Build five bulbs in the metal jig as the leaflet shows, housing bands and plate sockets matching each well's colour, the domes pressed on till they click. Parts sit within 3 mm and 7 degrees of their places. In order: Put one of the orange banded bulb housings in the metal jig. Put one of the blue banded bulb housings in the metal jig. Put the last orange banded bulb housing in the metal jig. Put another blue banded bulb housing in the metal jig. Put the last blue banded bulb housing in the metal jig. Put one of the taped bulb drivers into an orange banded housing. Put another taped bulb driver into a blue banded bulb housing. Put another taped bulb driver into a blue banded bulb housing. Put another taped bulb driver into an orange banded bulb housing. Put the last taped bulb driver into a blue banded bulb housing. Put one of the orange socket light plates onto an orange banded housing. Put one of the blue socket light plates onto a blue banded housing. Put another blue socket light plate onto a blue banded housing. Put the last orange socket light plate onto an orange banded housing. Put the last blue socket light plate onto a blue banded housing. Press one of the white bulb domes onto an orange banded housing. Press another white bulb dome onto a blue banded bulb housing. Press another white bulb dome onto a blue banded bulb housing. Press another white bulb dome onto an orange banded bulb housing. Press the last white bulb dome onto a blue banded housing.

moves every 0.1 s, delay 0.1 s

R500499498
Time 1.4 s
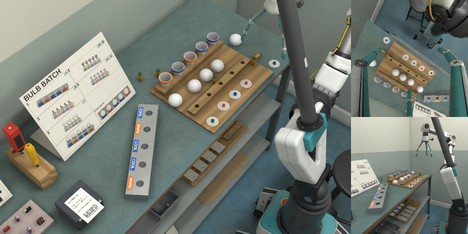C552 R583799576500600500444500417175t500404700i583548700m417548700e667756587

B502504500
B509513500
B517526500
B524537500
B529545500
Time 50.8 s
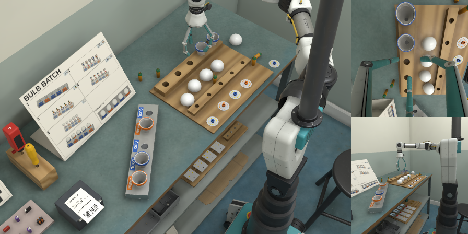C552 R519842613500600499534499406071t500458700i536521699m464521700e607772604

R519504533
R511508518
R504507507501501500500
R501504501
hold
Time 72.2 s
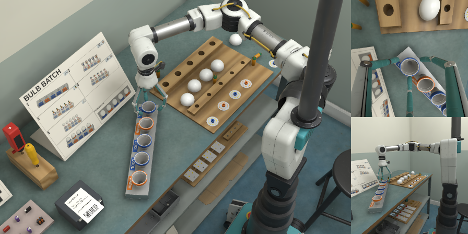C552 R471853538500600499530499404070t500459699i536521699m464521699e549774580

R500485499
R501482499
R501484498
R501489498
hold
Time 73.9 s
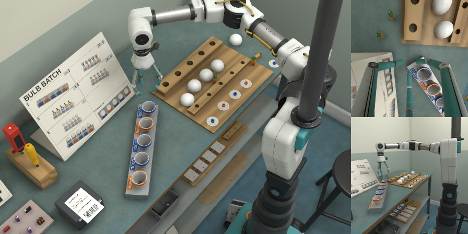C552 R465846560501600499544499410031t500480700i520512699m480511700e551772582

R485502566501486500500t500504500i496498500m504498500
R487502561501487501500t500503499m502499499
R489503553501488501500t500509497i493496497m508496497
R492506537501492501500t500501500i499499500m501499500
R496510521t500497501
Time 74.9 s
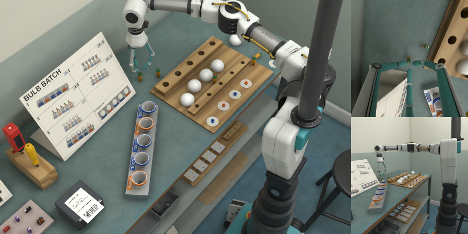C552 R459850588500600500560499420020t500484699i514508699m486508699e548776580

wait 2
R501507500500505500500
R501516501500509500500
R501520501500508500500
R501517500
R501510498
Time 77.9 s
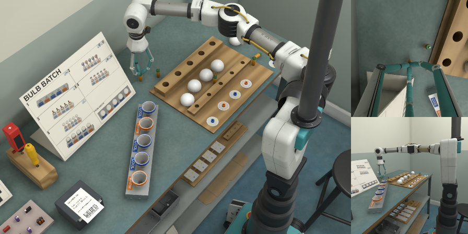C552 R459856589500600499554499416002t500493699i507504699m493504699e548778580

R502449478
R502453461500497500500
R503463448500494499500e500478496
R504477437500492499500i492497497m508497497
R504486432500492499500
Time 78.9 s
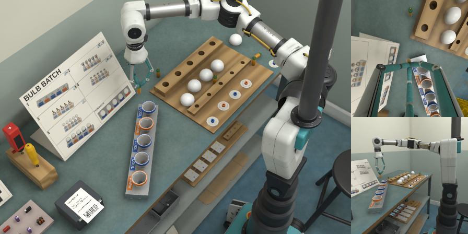C552 R461835546500600500566500425002t500494699i507504699m493504699e545766575

R504495429500492500500
R504495430500492500500
R504495430500493500500
R505495430499493500500
R504495430499493500500
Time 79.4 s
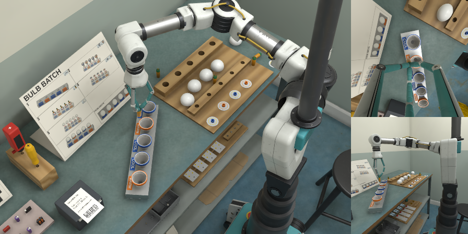C552 R463834517500600500574500432002t500494699i507504699m493504699e536764565

R504495430499493500500
R504495430500493500500
R505495430500493500500
R505495430500492500500
R505495430499493500500
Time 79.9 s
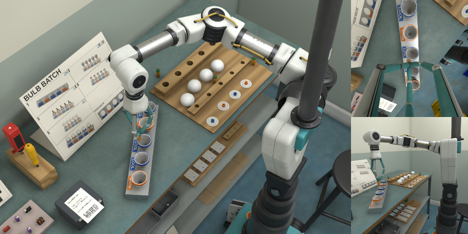C552 R465832487500600500580500441002t500494699i507504699m493504699e527762548

R504496431499493500500
R504500437499493500500
R504505446500494500500
R503510463
R502513479
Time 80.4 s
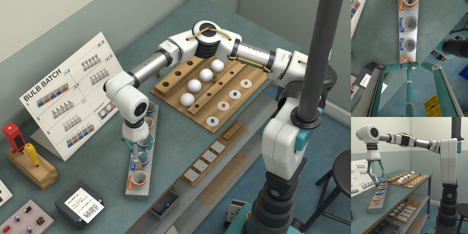C552 R467832461501600500586499449002t500494699i507504699m493504699e520763531

R500510492
R500506498
hold
hold
hold
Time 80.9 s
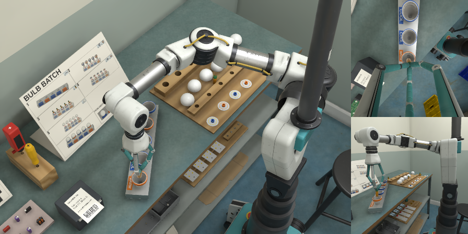C552 R467836457501600500586499449002t500494699i507504699m493504699e520764530

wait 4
R502500500
hold
hold
R501499500
hold
hold
R499508500
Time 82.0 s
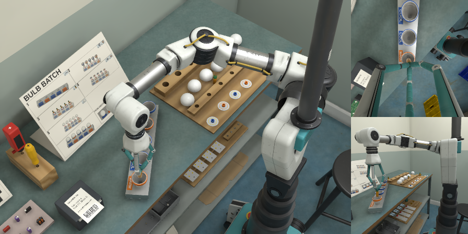C552 R468836458501600500586499449002t500494699i507504699m493504699e520764530

R498518500
R498528500
R499531499
R500528499
R501524500
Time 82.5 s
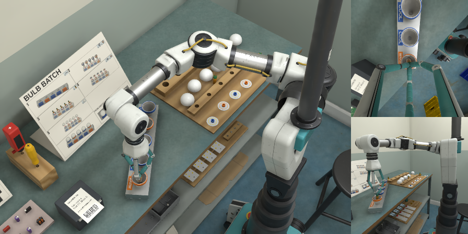C552 R467846458501600500586499449002t500494699i507504699m493504699e519770530

R500519500
R500515500
R500509500
hold
hold
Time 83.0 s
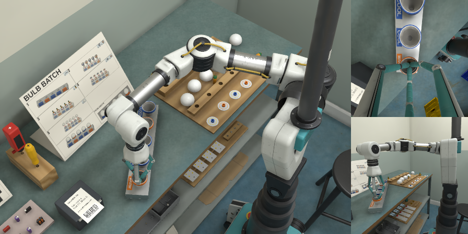C552 R467853458501600500586499449002t500494699i507504699m493504699e519773530

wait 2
Rt500502499i496498498m504498498
Rt500497500i500500499m500500499
Rt500494501i503502500m497502500
Rt500494501i504503500m496503500
hold
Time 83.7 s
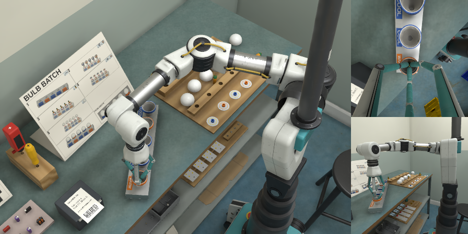C552 R467853458501600500586499449010t500488699i510506699m490506699e519773530

R501498499
R501488500
R501479504
R502476520500502500500
R505481539500504500500
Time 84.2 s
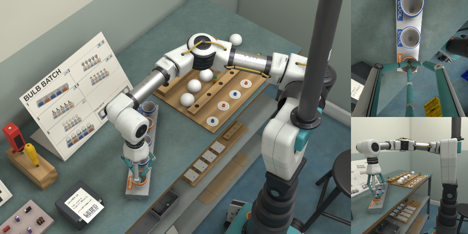C552 R467848460500600500586499449013t500487700i511507699m489507699e519770532

R506489556500506500500
R507495564500507500500
R507498566500507500500
R507500566501507500500
R507500567501508499500
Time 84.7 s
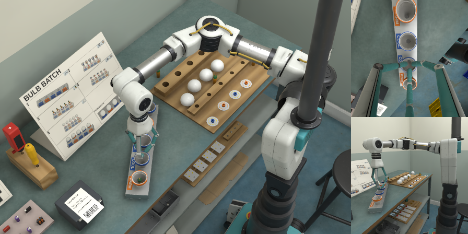C552 R469845486500600499581500441013t500487700i511507699m489507699e528768553

R507500567501508499500
R507500566500508499500
R507501566500507500500
R507501566500507500500
R506500566501507500500e530499532
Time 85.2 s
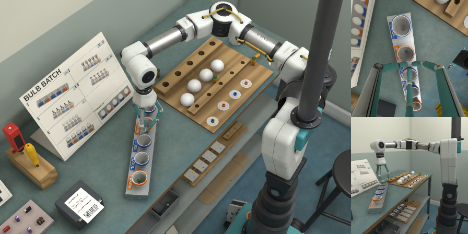C552 R471846515500600499573499432013t500487700i511507699m489507699e541769572

R506500566501508500500
R506499565501508500500
R506500566500508500500
R506500566500507499500
R507501566501507499500
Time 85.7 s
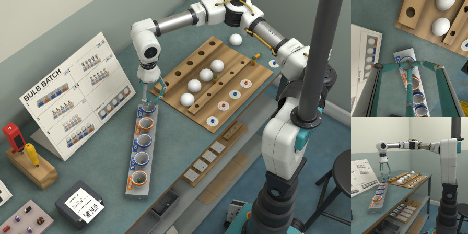C552 R473846545500600499565499424013t500487700i511507699m489507699e554770584

R507500566501507500500
R507500566501507500500
R507500566501508500500
R506500566501508500500
R506500565501507500500
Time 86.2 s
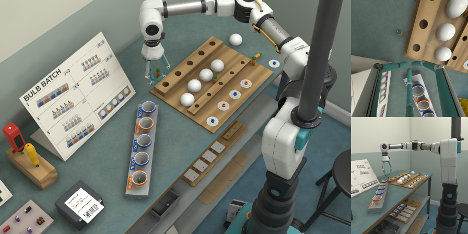C552 R476847574501600499556499417013t500487700i511507699m489507699e563771590

R506500560501507500500
R505502551501506500500
R504506535
R502509519
R501508507
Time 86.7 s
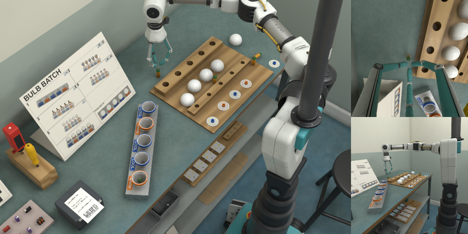C552 R477849594501600500550499413013t500487700i511507699m489507699e566773592

hold
R500501499
hold
hold
hold
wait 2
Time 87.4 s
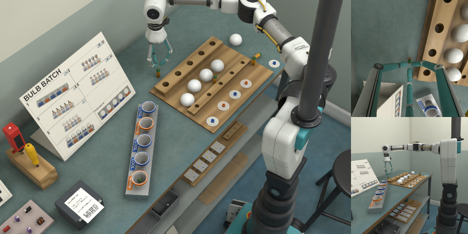C552 R477850595501600500550500413013t500487700i511507699m489507699e566774592

hold
R500498497
hold
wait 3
R502507498t500497500i503501501m497501501
R503516498
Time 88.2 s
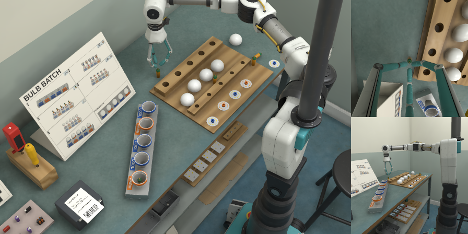C552 R477851594500600500550500413015t500486700i512507699m488507699e566774592

R503520498
R501517499t500499500i501501500m499501500
R501510498
R501505498
hold
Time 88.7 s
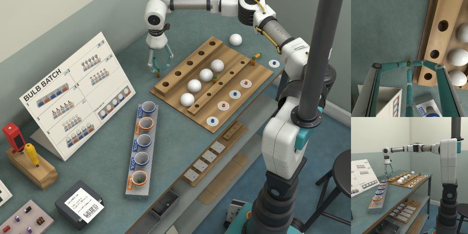C552 R478857594501600500550500413020t500484700i514508700m486508700e567777593

hold
hold
Rt500503500i497498500m503498500
Rt500505500i495497500m505497500
Rt500505500i495497500m505497500
Rt500505500i495497500m505497500
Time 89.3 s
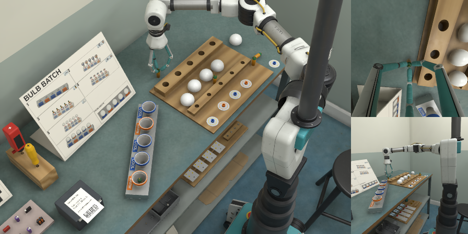C552 R478858594501600500550500413011t500488700i510506700m490506700e567778593

Rt500502500i495497500m505497500
Ri498499499m502498499
Rt500506498i494496497m507496497
Rt500508497i492495496m508495496
hold
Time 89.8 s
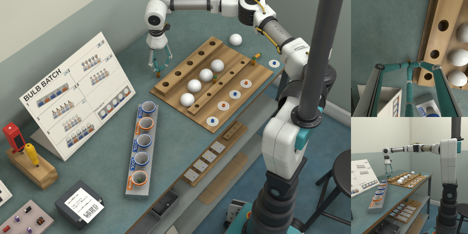C552 R478857594500600500550500413003t500492699i506504699m493504699e567777593

Rm507496497
hold
R500499499
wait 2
R500488498
R500475496e500487499
R499458489
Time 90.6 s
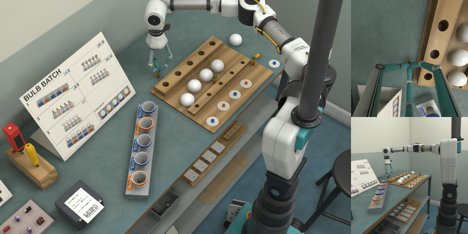C552 R478856594501600500550500413002t500492699i506504699m494504699e567776593

R499450480500500500500
R497453464500498500500
R496462450500495500500
R495476439500492500500
R494485434500492500500
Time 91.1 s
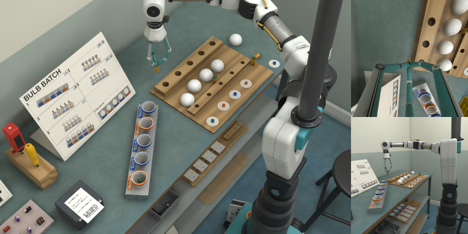C552 R476838581500600500553500415002t500492699i506504699m494504699e565767591

R494492432499492499500
R494494431499493499500
R495495431499493500500
R495494431500493500500
R495494431500492500500e475494480
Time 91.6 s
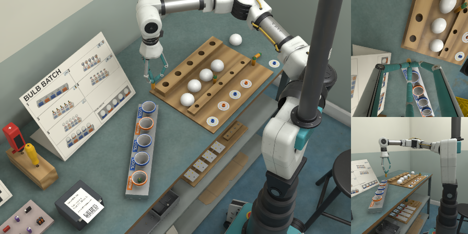C552 R474835553500600500562500422002t500492699i506504699m494504699e556765584

R494495431500492500500e473493477
R494495431499493500500
R495495431499493500500
R495494431499493500500
R495495431500493500500
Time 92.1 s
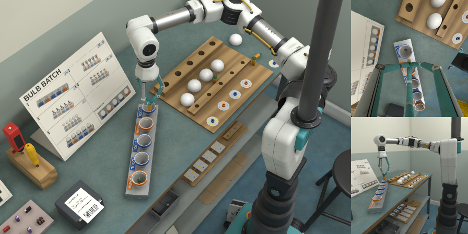C552 R472833524501600500571499429002t500492699i506504699m494504699e544762573

R494495431500493500500
R494495431500493500500
R494495431499492501500
R495495433499493501500
R496500439499493501500
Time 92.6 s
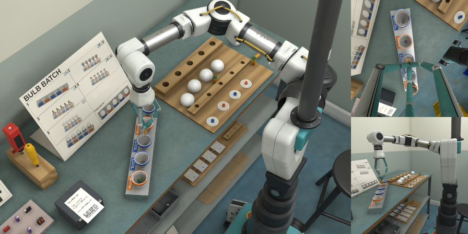C552 R470831494501600500578499437002t500492699i506504699m494504699e531760556

R496505448500494500500
R498511465
R499513481
R500510493
hold
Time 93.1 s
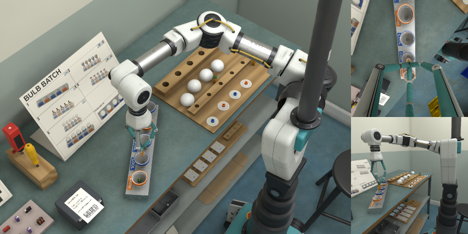C552 R468835478501600500582499442002t500492699i506504699m494504699e526762546

hold
R501500498
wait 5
R501500500
hold
hold
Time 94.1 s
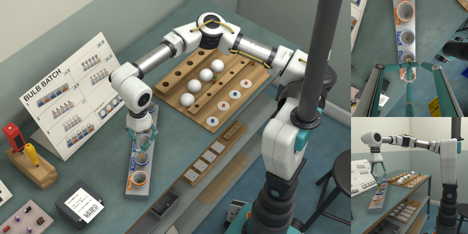C552 R469836477500600499582499442002t500492699i506504699m494504699e526763546

hold
hold
R499508499
R498518499
R498528499
R499531499
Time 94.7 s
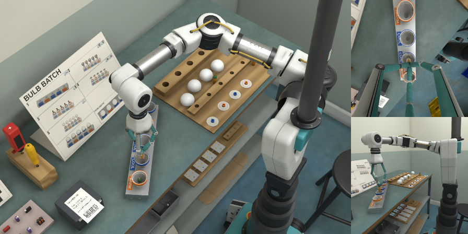C552 R468840478501600499582499442002t500492699i506504699m494504699e525766546

R500528499
R500524499
R499519499
R499516499
R500510499
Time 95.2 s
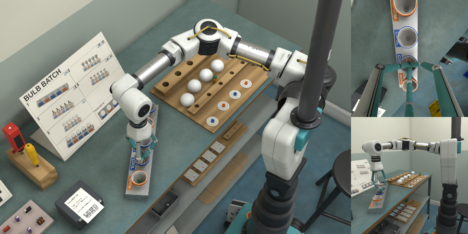C552 R468851478501600499582499442002t500492699i506504699m494504699e524771546

hold
hold
hold
Rt500505499
Rt500503499i496498498m504498498
Rt500498500i501501499m499500499
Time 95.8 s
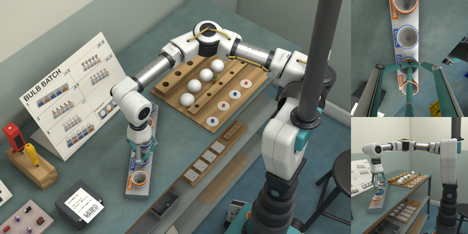C552 R468853478500600499582499442002t500492699i506504699m494504699e524772546

Rt500495500i504502500m496502500
Rt500495501i505503501m495503501
hold
R500497499i502501501
R501488500
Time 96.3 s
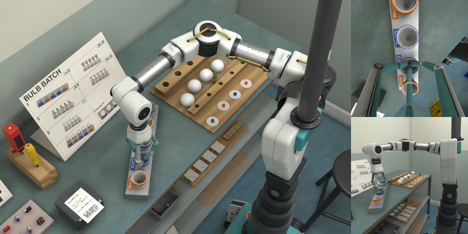C552 R468853478500600499582499442011t500487699i510506699m490506699e524772546

R503478503
R512476517500503500500
R523480532500506500500
R532488546500508500500
R537494553500509500500
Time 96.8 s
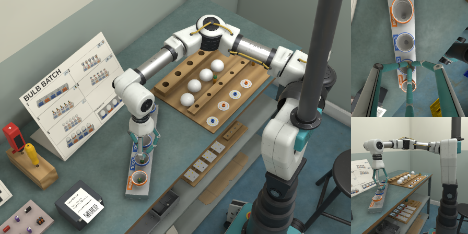C552 R472846485500600499579500439013t500487700i511506700m489507700e530767556

R539497555500509500500
R539499556501509499500e543495550
R539499556501509499500
R539499555501510499500
R539499554500510499500
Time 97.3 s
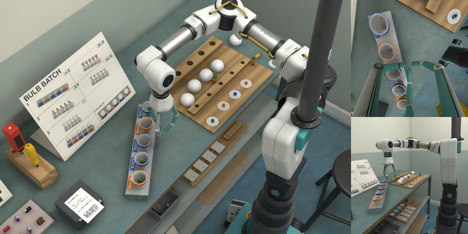C552 R488845509499600500570500429013t500487700i511506700m489507700e549765579

R539499555500510499500
R539499555500509499500
R539499555501509499500
R538498554501509499500
R538498554501510499500e561502525
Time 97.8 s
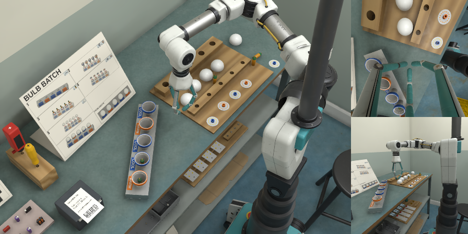C552 R505845534500600499559500420013t500487700i511506700m489507700e573766595

R538498555500510499500e564503522
R539499555500510499500e565504518
R539499555500509499500
R539499555501509499500
R539499555501509499500
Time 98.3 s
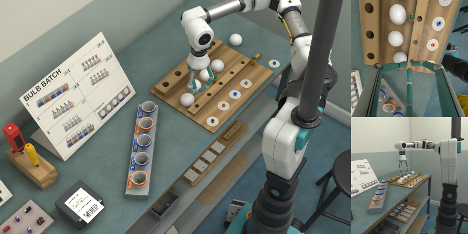C552 R521844558500600499547499412013t500487700i511506700m489507700e601768603

R538499554501510500500
R535499549501509500500
R530501542501508500500
R520506529
R512509516500503499500
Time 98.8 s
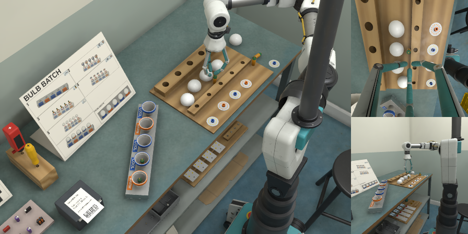C552 R535845581500600500535500406013t500487700i511506700m489507700e622773603

R505508505
R501504501
R500501499
hold
hold
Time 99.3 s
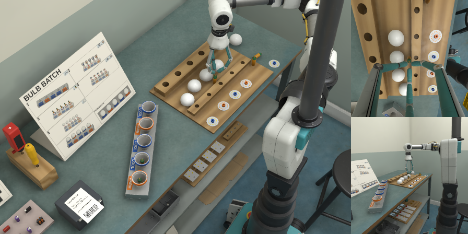C552 R537848583500600499534499406013t500487700i511506700m489507700e623774603

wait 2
R502508499t500497500i503502500m497501500e505501500
R503516499e503503499
R503520499m498501500
R502517499t500499500
R501512498
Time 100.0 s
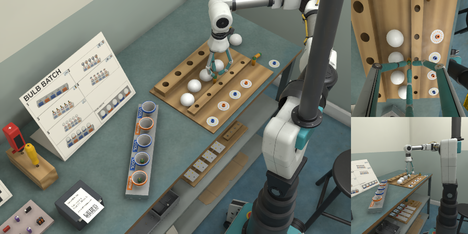C552 R538853584501600499534499406019t500484700i514508700m486508700e624775603

hold
hold
hold
hold
hold
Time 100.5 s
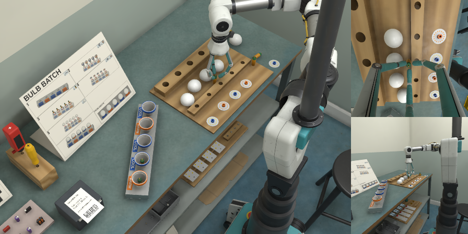C552 R538855584500600499534499406020t500484700i514508700m486508700e624775603

hold
R500498499
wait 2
Rt500505500i495497500m505497500
R500498498
Rt500505500i495497500m505497500
Rt500505500i495497500m505497500
Rt500505500i495497500m505497500
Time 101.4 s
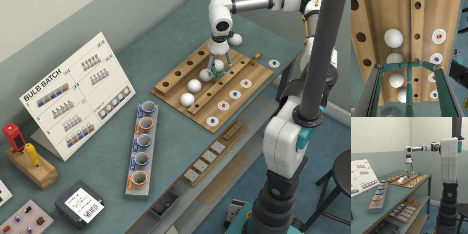C552 R538855584500600499534499406008t500489700i509505700m491505700e624775603

Rt500506500i495497500m505497500
R500500499t500502499i497498499m503499499
Rt500506497i492495496m508496496
Rm509495496
hold
